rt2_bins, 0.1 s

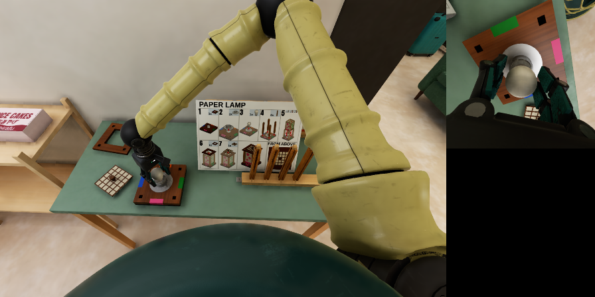R 565 123 89, 0 0 -100, -57 82 0, 56. Base. Head -15 52. Camera 123 -19 744, 60 -16 -78, -25 -97 0

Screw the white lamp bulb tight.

0 128 128 128 128 128 115 170 128 128 128 128 128
